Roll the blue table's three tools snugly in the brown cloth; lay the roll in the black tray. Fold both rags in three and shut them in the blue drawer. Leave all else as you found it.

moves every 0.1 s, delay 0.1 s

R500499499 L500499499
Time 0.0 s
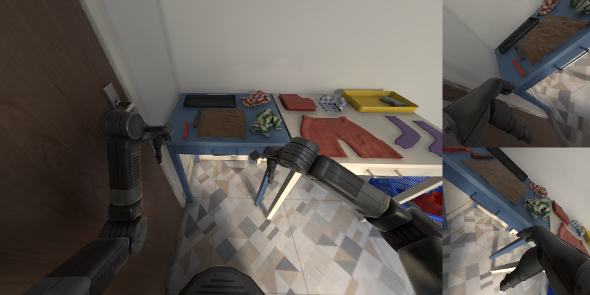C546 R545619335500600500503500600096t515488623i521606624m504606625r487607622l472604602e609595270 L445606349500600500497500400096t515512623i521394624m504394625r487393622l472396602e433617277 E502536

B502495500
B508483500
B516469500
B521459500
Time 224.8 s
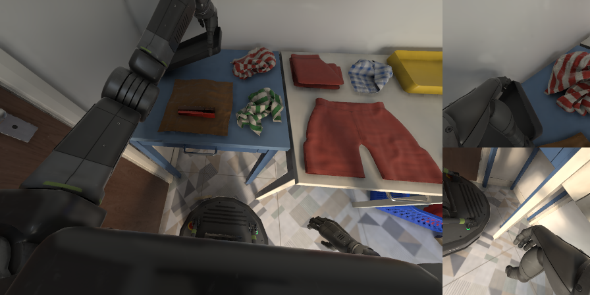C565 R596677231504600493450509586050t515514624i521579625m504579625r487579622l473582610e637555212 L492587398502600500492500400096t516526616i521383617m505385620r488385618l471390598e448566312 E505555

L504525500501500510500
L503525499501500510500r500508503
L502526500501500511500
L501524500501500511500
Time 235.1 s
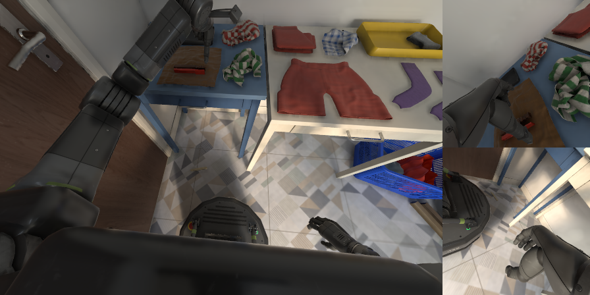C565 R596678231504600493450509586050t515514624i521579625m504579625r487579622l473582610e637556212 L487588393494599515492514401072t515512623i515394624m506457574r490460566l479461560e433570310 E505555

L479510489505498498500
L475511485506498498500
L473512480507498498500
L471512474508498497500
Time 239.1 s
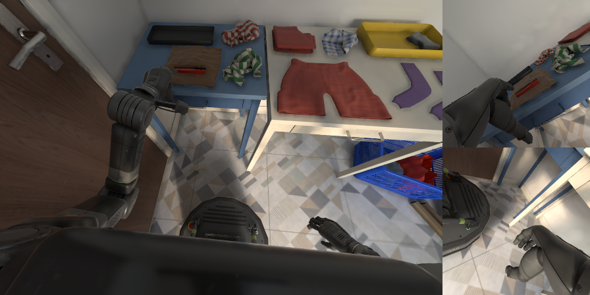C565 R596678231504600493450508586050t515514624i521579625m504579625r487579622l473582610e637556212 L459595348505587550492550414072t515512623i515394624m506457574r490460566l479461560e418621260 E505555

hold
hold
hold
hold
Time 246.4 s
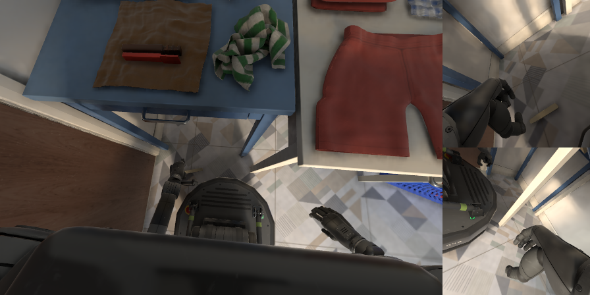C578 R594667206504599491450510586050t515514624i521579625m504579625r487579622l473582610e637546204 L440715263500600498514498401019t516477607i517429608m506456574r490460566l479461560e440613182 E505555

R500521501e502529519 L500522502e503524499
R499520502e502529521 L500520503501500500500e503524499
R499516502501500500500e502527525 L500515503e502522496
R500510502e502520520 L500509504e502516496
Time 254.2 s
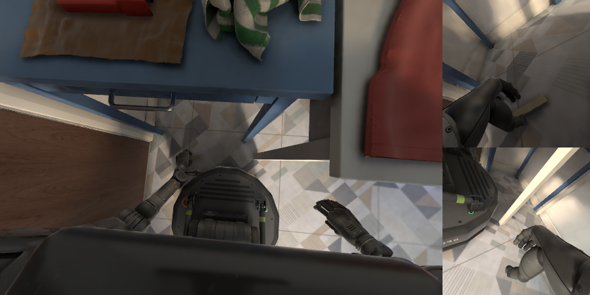C584 R593655195504600493449508586050t515514624i521579625m504579625r487579622l473582610e637539204 L441732251506600502517501401036t515479625i523428626m506427625r490460566l478461560e425615196 E505555

L500506500
L501506500
L501505500
L501506500501500500500
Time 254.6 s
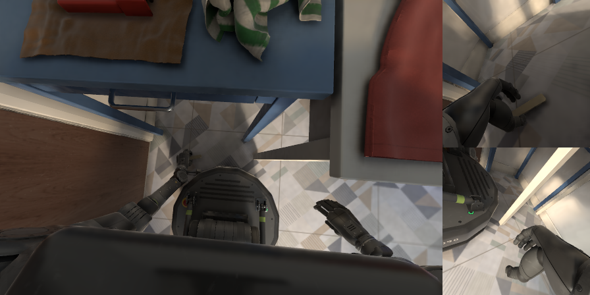C584 R593655195504600493449508586050t515514624i521579625m504579625r487579622l473582610e637539204 L441735251507600502517501401036t515479625i523428626m506427625r490460566l478461560e425616200 E505555

L500506500
L500506501
L500506499500500499500
L501506500
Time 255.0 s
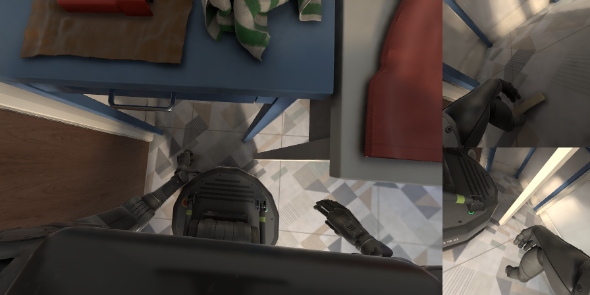C584 R593655195504600493449508586050t515514624i521579625m504579625r487579622l473582610e637539204 L441737251506600503517502402036t515479625i523428626m506427625r490460566l478461560e427617204 E505555

L500505500
L500504501
L500503500
L500503501
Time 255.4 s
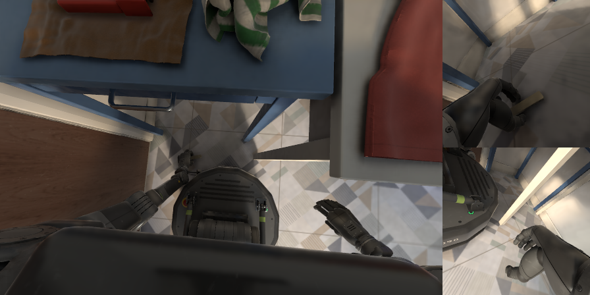C584 R593655195504600493449508586050t515514624i521579625m504579625r487579622l473582610e637539204 L441739251507600503517502401036t515479625i523428626m506427625r490460566l478461560e429618208 E505555

L499503500
L500503500
L500503500
L500499499
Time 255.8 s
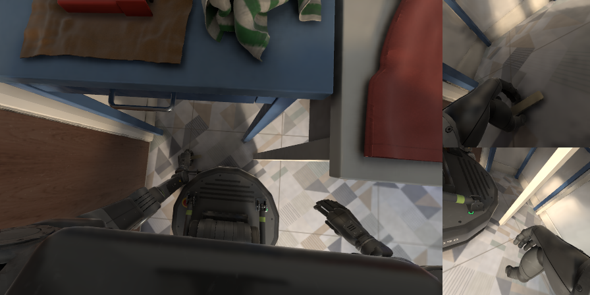C584 R593655195504600493449508586050t515514624i521579625m504579625r487579622l473582610e637539205 L441741252507600503517502401036t515479624i523428626m506427625r490460566l478461560e431618211 E505555

Lt500499500
hold
hold
hold
hold
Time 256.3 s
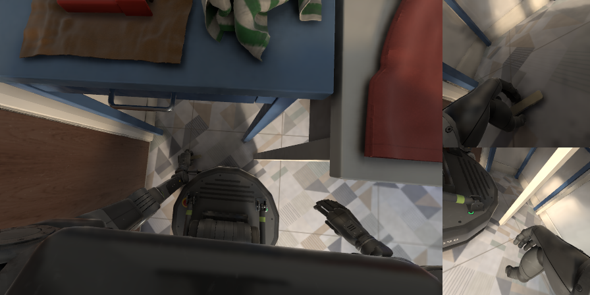C584 R593655195504600493449508586050t515514624i521579625m504579625r487579622l473582610e637539204 L441740251507600503517502402036t515479624i523428626m506427625r490460566l478461560e430618210 E505555

hold
L500500499
L500501499
hold
Le499500506
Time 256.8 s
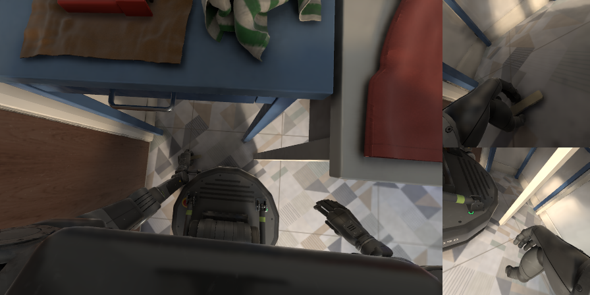C584 R593655195504600493449508586050t515514624i521579625m504579625r487579622l473582610e637539205 L441741251507600503517502401036t515479624i523428626m506427625r490460566l478461560e431618211 E505555

hold
Le497500509
Lm501501500
hold
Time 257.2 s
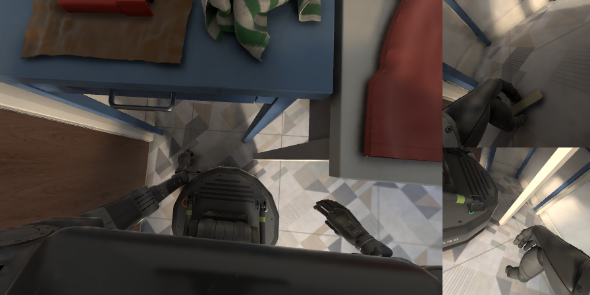C584 R593655195504600493449508586050t515514624i521579625m504579625r487579622l473582610e637539204 L441741251507600503517502401036t515478624i523428626m506427625r490460566l478461560e430618213 E505555

hold
L500499499m500500501
Lt501500501
Lt500497500i500504500m500504500
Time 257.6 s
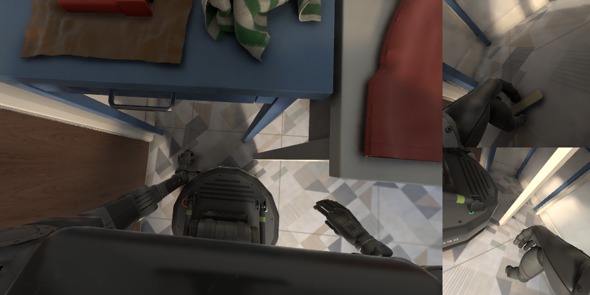C584 R593655195504600493449508586050t515514624i521579625m504579625r487579622l473582610e637539204 L441740251507600503517502401036t515478624i523428626m507428625r490460566l478461560e429618213 E505555

Lt500495500i500505500m500506500
Lt500494500i500506500
L501500500t500494500i500506500m500505500
Lt500494500i500506500m500506500
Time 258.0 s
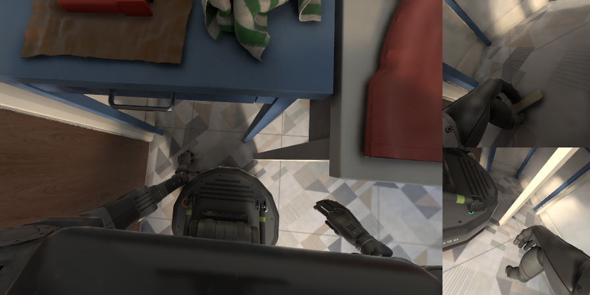C584 R593655195504600493449508586050t515514624i521579625m504579625r487579622l473582610e637539204 L441740251507600503517502401027t515475625i523434626m507433626r490460566l478461560e429618213 E505555

Lt500493500i500506500m500506500
Li500506500m500506500
L499500501m500506500
L499499501t501493498i500503499m500501499
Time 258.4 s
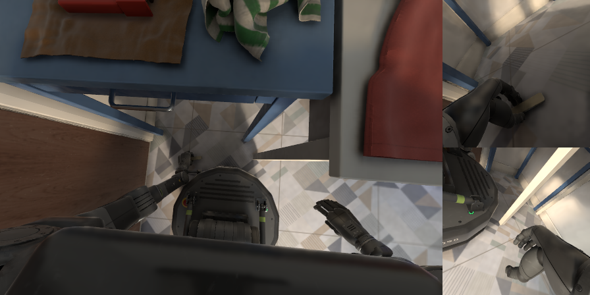C584 R593655195504600493449508586050t515514624i521579625m504579625r487579622l473582610e637539205 L441740251507600503517502401020t514474626i524440626m507439626r490460566l478461560e429618213 E505555

Lt501488497i500503498m499502498r500500499l500500499
Lt501485496i499505498m499504498r500500497l501500497
L500499500t501487497
Lt501488497i499507498m500506498r500500497l501499497
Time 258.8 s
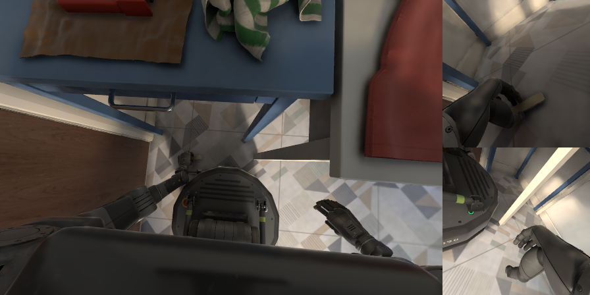C584 R593655195504600493449508586050t515514624i521579625m504579625r487579622l473582610e637539204 L441740251507600503517502401018t514472625i524439626m506439626r490460564l479461558e428618213 E505555

L500500499r500500497
L500501500r500500497l500500498
Lr500500497l500500498
L500501500
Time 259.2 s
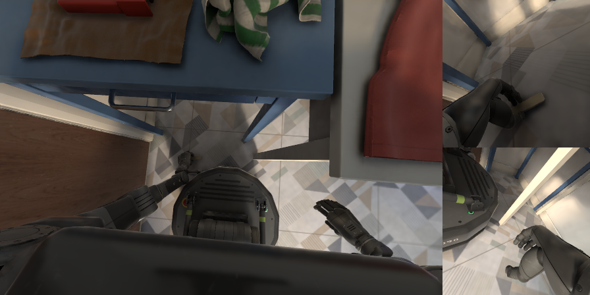C584 R593655195504600493449508586050t515514624i521579625m504579625r487579622l473582610e637539204 L441740251507600503517502401018t514472625i524440626m507439625r490460561l479460555e429618213 E505555

Lt502488497r500499497l500499498
hold
L500500499
L500499499m499505498r500499498l500499498
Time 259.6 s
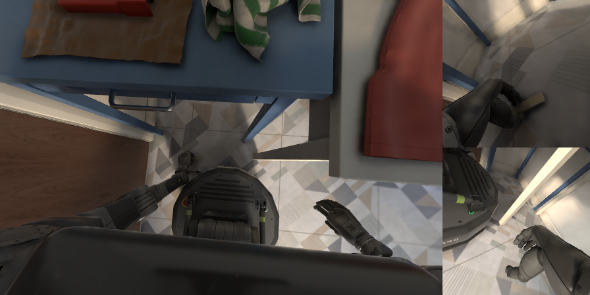C584 R593655195504600493449508586050t515514624i521579625m504579625r487579622l473582610e637539204 L441741251507600503517502401018t514472625i524440626m507439625r490459558l478459553e429618214 E505555

hold
hold
Lm500505498r500498499
L501500500
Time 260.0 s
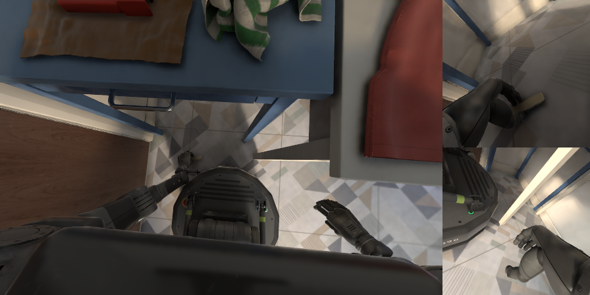C584 R593655195504600493449508586050t515514624i521579625m504579625r487579622l473582610e637539204 L441740251507600503517502401018t515472625i524440626m506439625r490458556l478458551e429618213 E505555

hold
L501501501
hold
Le501501508
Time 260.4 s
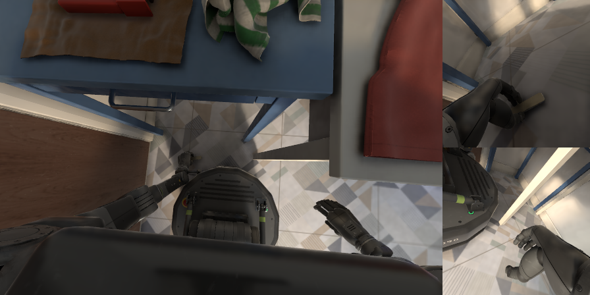C584 R593655195504600493449508586050t515514624i521579625m504579625r487579622l473582610e637539205 L441741251507600503517502401018t514473625i524440626m506440625r490457555l478458551e429618213 E505555

hold
L500500500
hold
L500499500
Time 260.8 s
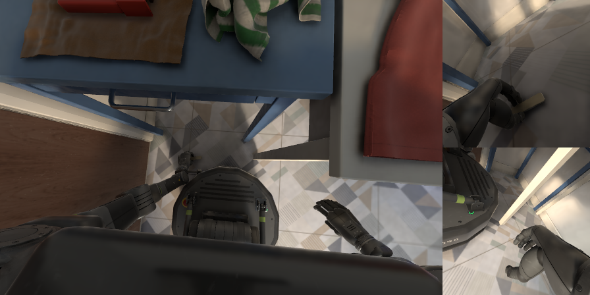C584 R593655195504600493449508586050t515514624i521579625m504579625r487579622l473582610e637539204 L441740251507600503517502401018t514473625i524440626m506440625r490457555l478458551e428618215 E505555

hold
hold
L500496500
L500492501
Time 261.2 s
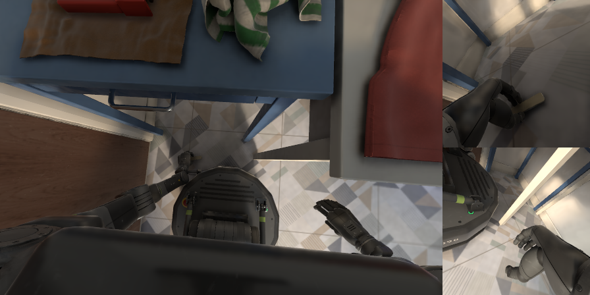C584 R593655195504600493449508586050t515514624i521579625m504579625r487579622l473582610e637539204 L441740251507600503517502401018t514473625i524440626m506439625r490457555l478458551e428618214 E505555

L498489501
L498488502500501500500
L499489501
L499489501
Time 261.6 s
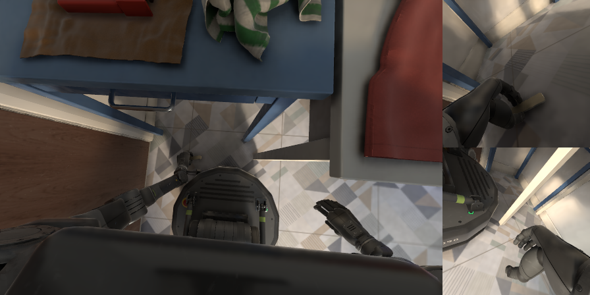C584 R593655195504600493449508586050t515514624i521579625m504579625r487579622l473582610e637539204 L441736252507600503516502401018t515473625i524440626m506439625r490457555l478458551e422616211 E505555

L499489501
L498488501
L499484501500500501500
L499479501500501501500
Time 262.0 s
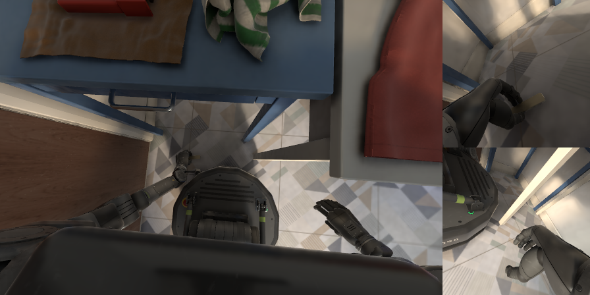C584 R594655195504600493449508586050t515514624i521579625m504579625r487579622l473582610e637539204 L440732252507600503516502401018t515473625i524440626m506439625r490457555l478458551e416614207 E505555

L499476501
L499475501500502500500
L500475501
L499475502499501500500
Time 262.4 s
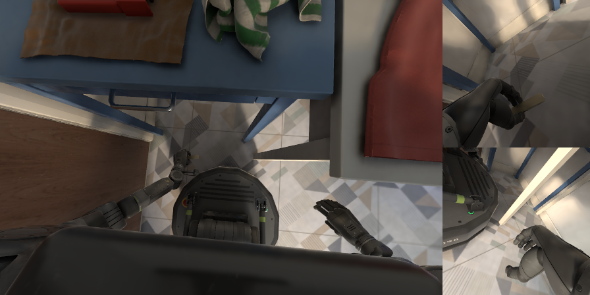C584 R594655195504600493449508586050t515514624i521579625m504579625r487579622l473582610e637539204 L440723252506600502514502401018t515473625i524440626m506439625r490457555l478458551e408610202 E505555

L499475501499501500500
L499477501
L499485500500501500500
hold
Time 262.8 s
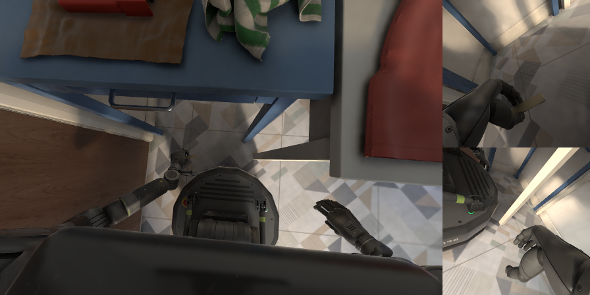C584 R594655195504600493449508586050t515514624i521579625m504579625r487579622l473582610e637539204 L440714253505600501513501401018t515473625i524440626m506439625r490457555l478458551e401605200 E505555

hold
hold
L501499500500500500500
hold
R500497500 L500497501
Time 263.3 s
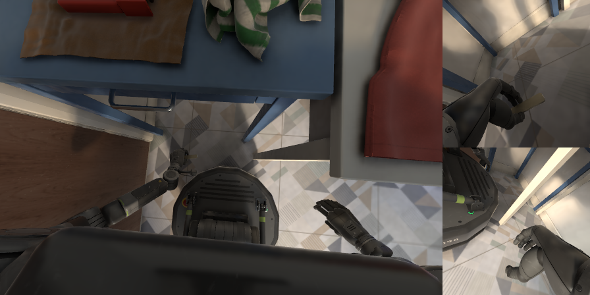C584 R594655195504600493449508586050t515514624i521579625m504579625r487579622l473582610e637539204 L440713253505600501513501401018t515473625i524440626m506439625r490457555l478458551e400605200 E505555

R500494501e500493497 L500494502e503495496
R500489501501500500500e499488492 L499489502e507491491
R500486501e499482487 L500485502501500500500e511486488
R500483499e499479485 L499482501e511483489
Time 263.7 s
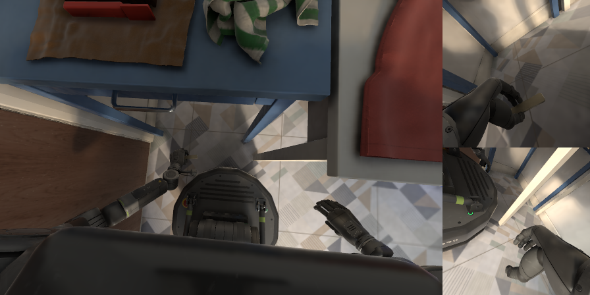C584 R594655196504600493449508586050t515514624i521579625m504579625r487579622l473582610e637540205 L440714255505600501513501401018t515473625i524440626m506439625r490457555l478458551e401606199 E505555

R499479500e499475484 L501479502e511480490
R499476501e499472484 L500476501e510477490
R499473501e499470486 L500473500e509475489
R500470500501500500500e499468488 L499470500501500500500e507474489
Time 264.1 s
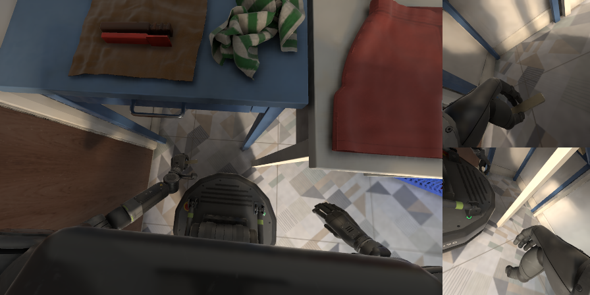C580 R594661204504600494450507586050t515514624i521579625m504579625r487579622l473582610e637543206 L441719264505600502512502401018t515473625i524440626m506439625r490457555l478458551e405611203 E505555

R500473500e499470486 L500473501e508475491
R500475500e499472485 L500476500e509476493
R499477500e499474483 L500478500e510477494
R500477500e499474484 L500477499e509477494
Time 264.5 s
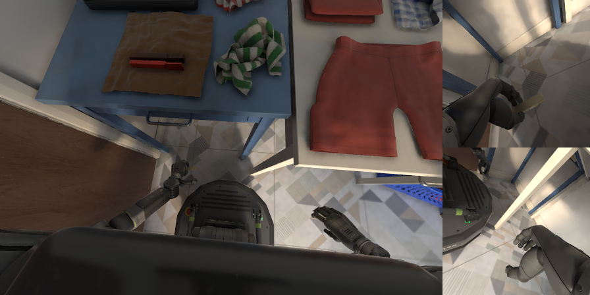C575 R595665213504600495450506586050t515514624i521579625m504579625r487579622l473582610e637546209 L441723274505600503512503401018t515473625i524440626m506439625r490457555l478458551e409616209 E505555

R500477500e499474485 L499477500e508476495
R500476500e499474486 L499476500e508476495
R499476499e499475485 L500478500e509477496
R499476500e499475486 L500477499e508477496
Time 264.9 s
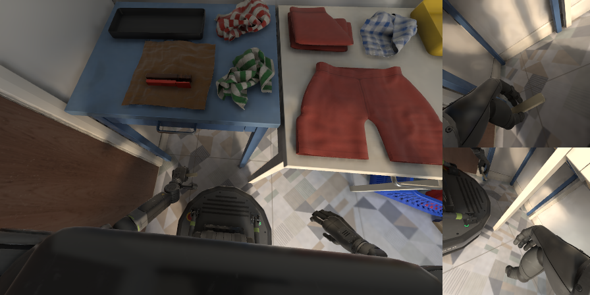C571 R595670221504600495450506586050t515514624i521579625m504579625r487579622l473582610e637549212 L442728282505600503512503401018t515473625i524440626m506439625r490457555l478458551e412620215 E505555

R499477500e499477486 L500478499e508477497
R500476500e499475487 L500476500e507476496
R500477500e499476487 L499478501e508477497
R500477501e499476488 L500478500e507477497
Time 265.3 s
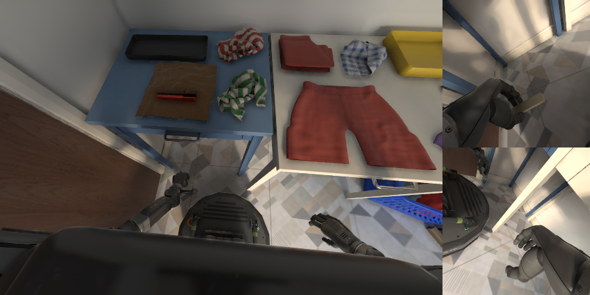C567 R596674228504600495450506586050t515514624i521579625m504579625r487579622l473582610e637553213 L443731289505600503512503401018t515473625i524440626m506439625r490457555l478458551e416624222 E505555

R499478500e499478489 L500479499499500500500e507478497
R499475501e499476491 L500477499e505477496
R499476500e499476491 L499477500e505477497
R499476500499500499500e499477490 L499478500e506477497
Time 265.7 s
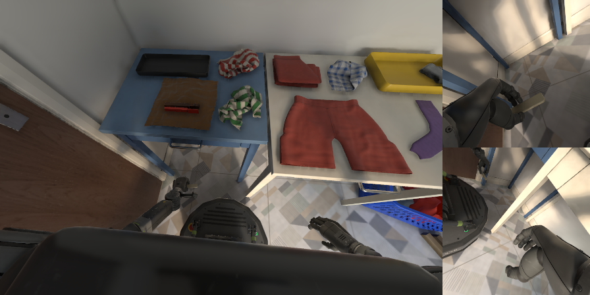C564 R596676235504600495450506587050t515514624i521579625m504579625r487579622l473582610e637555216 L444734296505600503512502401018t515473625i524440626m506439625r490457555l478458551e419626227 E505555

R499478500e499478490 L499479500e506478498
R499478500499500500500e499478491 L500478500e506478498
R500478501e499479491 L500479500e506478498
R500476501e499477492 L500477500e505477497
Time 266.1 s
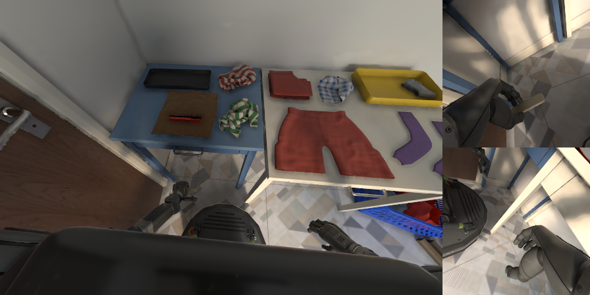C561 R597678240504600494451507587050t515514624i521579625m504579625r487579622l473582610e637557218 L444736302505600503511502401018t515473625i524440626m506439625r490457555l478458551e422628232 E505555

R499476500e499477492 L499478499e505477497
R499475501e499477493 L499476499e504476497
R499476500e499477493 L500477499499500500500e505476497
R500477500e499478493 L500478500e505477498
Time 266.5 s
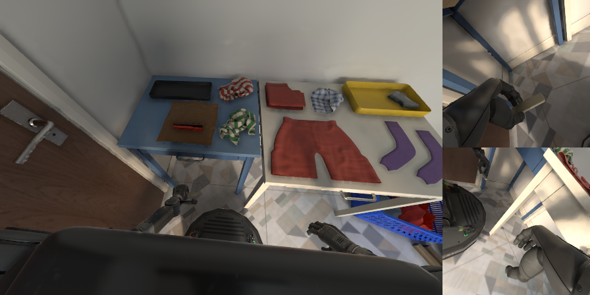C559 R597680245504600494450507587050t515514624i521579625m504579625r487579622l473582610e637558220 L444738306505600503511502401018t515473625i524440626m506439625r490457555l478458551e424630236 E505555

R500477500e499478494 L500478500e505478498
R499477500499500500500e499478495 L499478500e504478498
R499477501e499478495 L500478500e504477498
R499477501e499479495 L500479500e505478499
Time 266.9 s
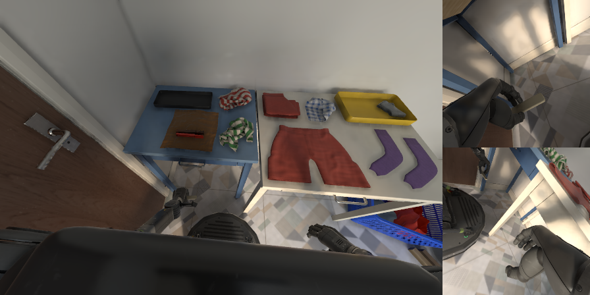C557 R598681249504600494451507587050t515514624i521579625m504579625r487579622l473582610e637560221 L445739310505600502511501401018t515473625i524440626m506439625r490457555l478458551e426631239 E505555

R499477500e499478496 L500478499e504478498
R499477500e500478496 L499478499e505477497
R499476501e500477497 L499477500e504477497
R499478501e499479496 L499479500e506478498
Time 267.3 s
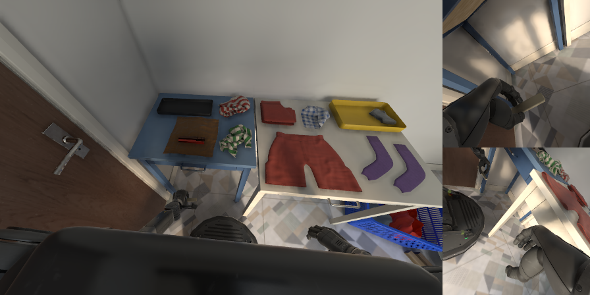C556 R598682251504600494451507587050t515514624i521579625m504579625r487579622l473582610e637561222 L445740312505600502511501401018t515473625i524440626m506439625r490457555l478458551e428632241 E505555

R499477501e500478497 L500478499499500500500e504478498
R500477500e500478497 L500478499e505477498
R500478500499500500500e499478497 L499479500e508478499
R499481501e499482496 L499483500e514479501
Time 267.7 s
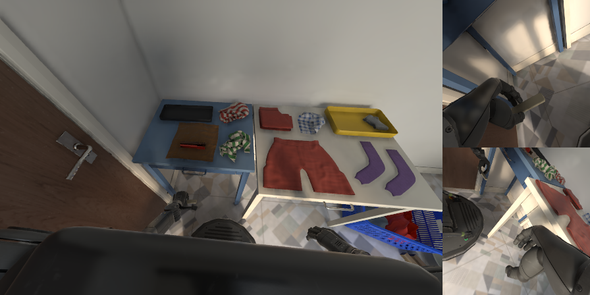C555 R598682253504600494451508587050t515514624i521579625m504579625r487579622l473582610e637561223 L445741314505600501511501401018t515473625i524440626m506439625r490457555l478458551e430632242 E505555

R499485501e499486497 L500486501e515483501
R499489501e499490498 L500490500e511488500
R499493501 L500494501e506494498
L499497500e503498498
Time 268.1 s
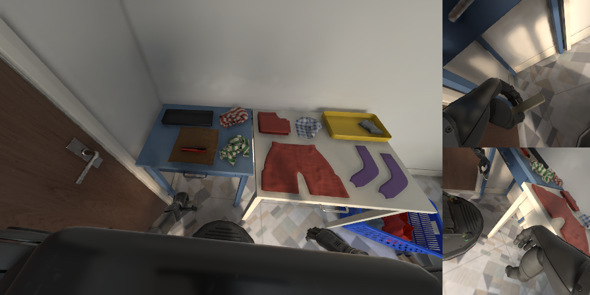C555 R598684253504600493450508586050t515514624i521579625m504579625r487579622l473582610e637563222 L445743314505600501511500401018t515473625i524440626m506439625r490457555l478458551e436633243 E505555

hold
hold
hold
L501483504501501501500
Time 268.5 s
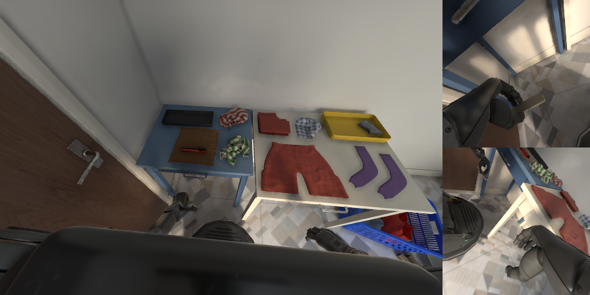C555 R598684253504600493451508587050t515514624i521579625m504579625r487579622l473582610e637563222 L445743314505600501511501401018t515473625i524440626m506439625r490457555l478458551e437633243 E505555

L504468504502502501500e463494479
L507459501501504501500e459491476
L508458500501503501500e466490480
L508456502501504501500e468489486
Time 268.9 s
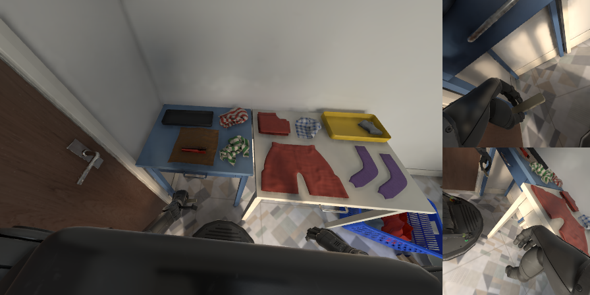C555 R598684253504600493451508587050t515514624i521579625m504579625r487579622l473582610e637563222 L446733315504600503509503400018t515472625i524440626m506439625r490457555l478458551e426631237 E505555

R500499501 L508456502502504501500e472489488
L507456503502504501500e475489490
L507457503502503501500e478490493
L507456503501503501500
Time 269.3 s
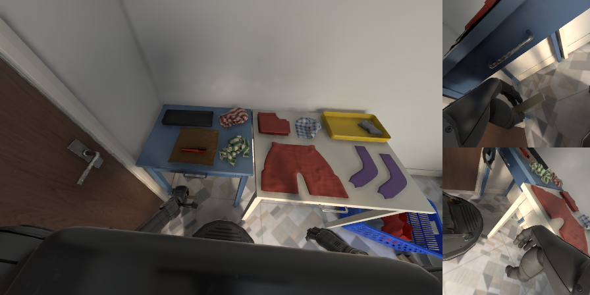C555 R598684253504600493451508587050t515514624i521579625m504579625r487579622l473582610e637563222 L450716315502600505504505400018t515472625i524440626m506439625r490457555l478458551e415627232 E505555

L507456503501503501500
L506458504502503501500
L504458505
L503460506502502500500
